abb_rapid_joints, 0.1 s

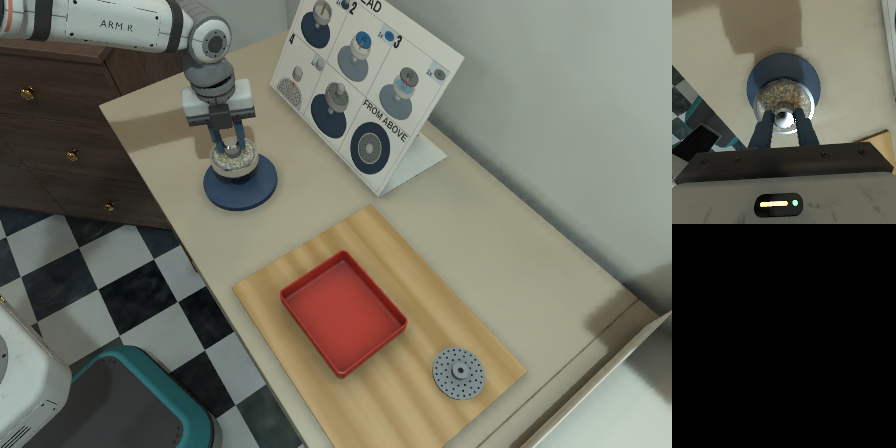R joints 7 29 94 0 57 123, 616 -71 114, 1 0 -100, 76 -64 1, 29. Torso joints 405. Camera 279 -572 709, 44 33 -83, 61 -79 1
MoveAbsJ [7.3,29.0,93.8,0.0,56.7,122.9], vmax, fine, tool0;
g_MoveTo 28.6;
Set_torso [405.0];

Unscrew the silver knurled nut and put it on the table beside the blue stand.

MoveAbsJ [7.2,29.0,93.6,-0.1,57.1,105.7], vmax, fine, tool0;
g_MoveTo 0.0;
